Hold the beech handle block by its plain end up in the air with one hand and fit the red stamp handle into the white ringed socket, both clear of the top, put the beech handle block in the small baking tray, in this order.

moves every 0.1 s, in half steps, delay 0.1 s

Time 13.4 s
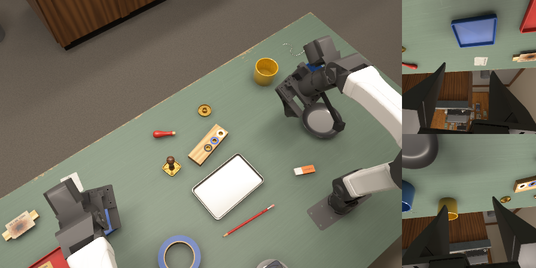C563 R568715380465590526434496425075 L437715295484589543404497471075

hold
R496500500500498500500 L502500500500502500500
R492502497500494500500 L508500503502508502500
R482504496500486500500 L515498508504516504500
R473506493500478498500 L523498511507526509500
R461508489500466498500 L530496518511538513500
R449508488500456498500 L539494525516550518500
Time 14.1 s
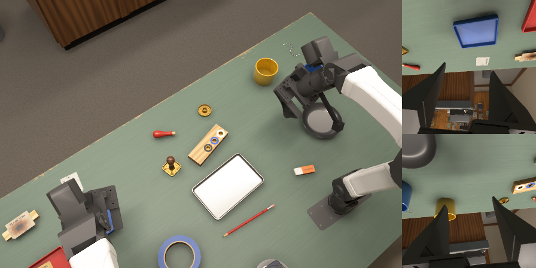C563 R566716379465590524437496423075 L438715295485589544403496476075

R435510484500446498500 L548492534520562522500
R426514481500436500500 L556490541523572527500
R418516476500430500500 L559488543525576529500
R414518474500426500500 L561486545529580532500
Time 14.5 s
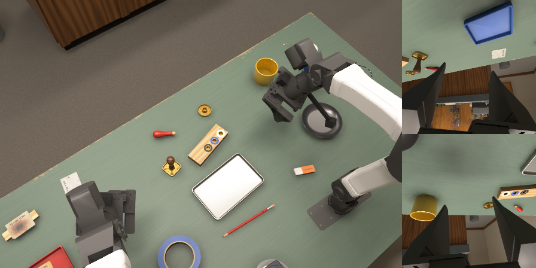C563 R557717377462591515455496411075 L446715297490584553401489500075

R411518472500422502500 L563484546530580534500
R411518472500422504500 L563484544532580534500
R411518470500420504500 L563482546534578536500
R411518472499420506500 L563482546536578536500
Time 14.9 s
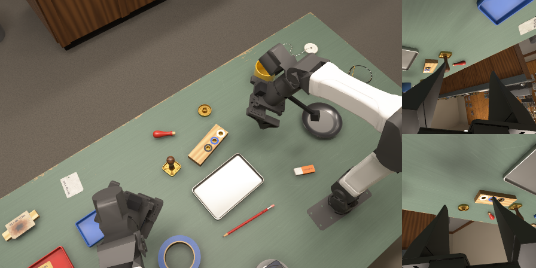C563 R544720374459591501489496401075 L456714302501577564409474533075

R411520472499420506500 L563480548538576537500
R411524472499420508500 L563480548540576537500
R413526470499420510500 L565478548544576537500
R413526468497420512500 L567476548546574538500
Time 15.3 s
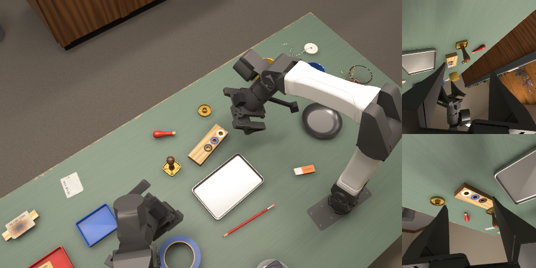C563 R530723370460590486526496403075 L466714306515569571431455557075

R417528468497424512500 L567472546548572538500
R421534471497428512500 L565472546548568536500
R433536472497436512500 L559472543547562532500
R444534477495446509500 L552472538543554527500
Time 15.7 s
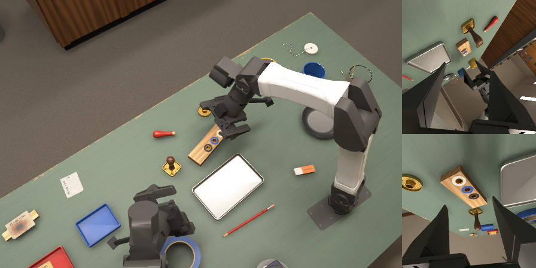C563 R517727366463589471558498418075 L476713311530559575461436566075

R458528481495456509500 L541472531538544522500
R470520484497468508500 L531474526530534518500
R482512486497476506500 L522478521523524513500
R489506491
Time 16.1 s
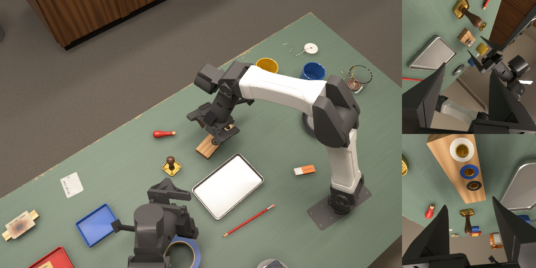C563 R509732364467587462575499433075 L482711315540552575483423562075

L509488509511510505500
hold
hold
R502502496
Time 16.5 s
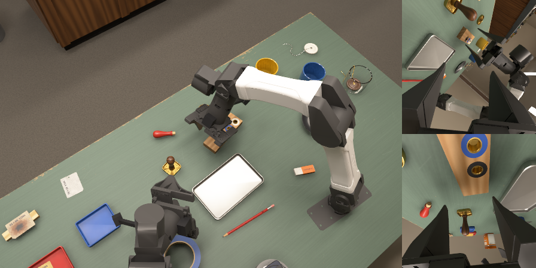C563 R508733364468586461578500438075 L483710316543549576488420559075

R508500501
R517500510496498502500
R526498517494498499500
R539496529492498501500
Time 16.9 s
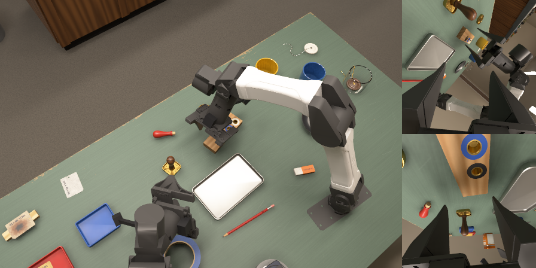C563 R509733365468586460578500438075 L483710316543549576489420558075

R550496536490496501500
R550510538
R542528535494494503500
R527544523
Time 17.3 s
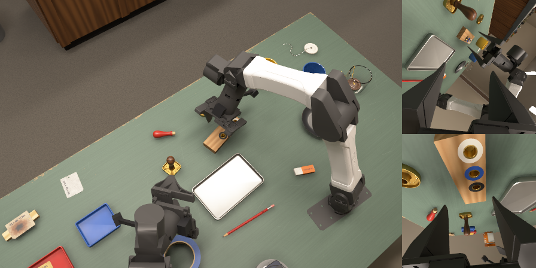C563 R516733371468585458577498437075 L483710316543549576489420558075

R513552514497494506500
R497550506
R489540505
R487526505
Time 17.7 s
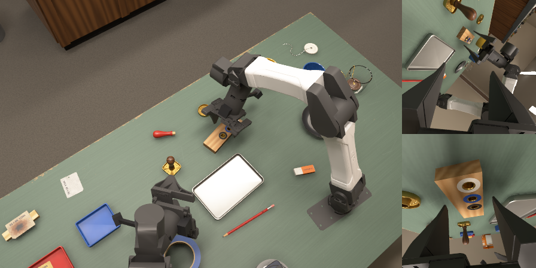C563 R520740373469584456578496438075 L483710316543549576489420558075

hold
R489508505
R492504503500498504460
R494504501500498502460
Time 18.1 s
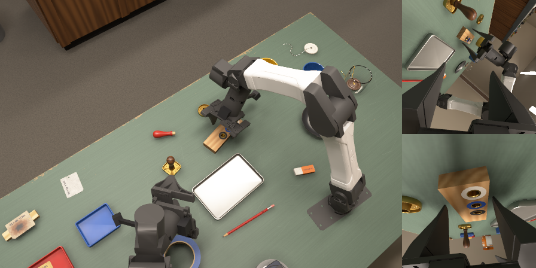C563 R519742374468584456579498438075 L483710316543549576489420558075

R494502499500498502460
R494500499500498502460
R496500502500500504490
R496500502500500504490
R496500502500498504490
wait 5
R494494499500498502500 L505496505506504503475
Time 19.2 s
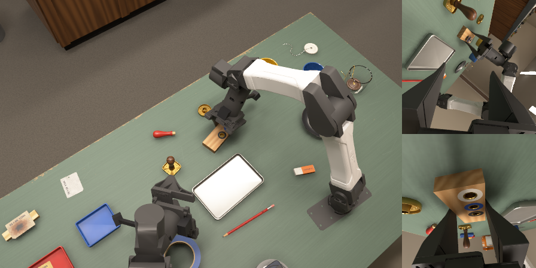C563 R519743374468584456579498438048 L483710316543549576489420558075

R494484499 L509498505508508503500
R495466495 L513500508511512505500
R498452486496500504500 L519500510515516508500
R494442461491500507500 L524500515519522510500
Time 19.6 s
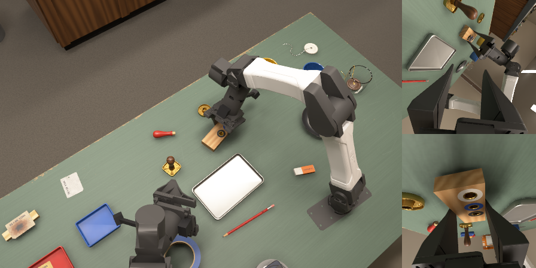C563 R518741374467584457579499439048 L484711316544548576491419558050

R490436430482498512500 L530498518525526513500
R480440399474496519500 L536498520530532516500
R474446376467496522500 L540498521534536518500
R471452372463496526500 L542494523538536519500
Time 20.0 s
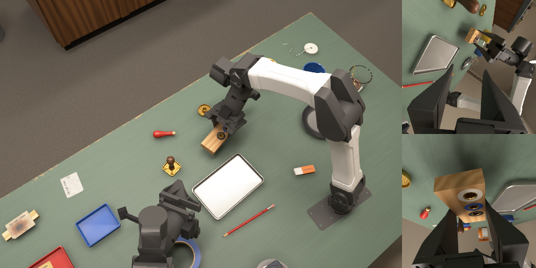C563 R517733366464580452581500441048 L487714317550546573501415553050

R468454377465496526500 L541490525538536519500
R466460395467496526500 L538486522538532517500
R466466413471496523500 L532482522535528514500
R469472434478498520500 L524482517531522510500
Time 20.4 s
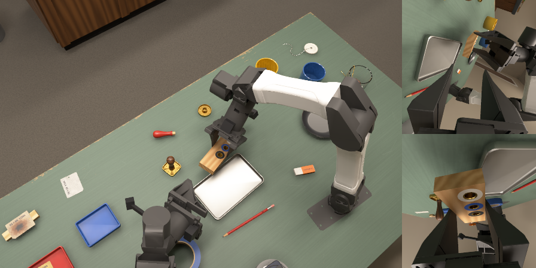C563 R515728348460568439583499444048 L492716319557542571514410542050

R475476453482500514500 L518480514525518507500
R481480470 L513482510
hold
hold
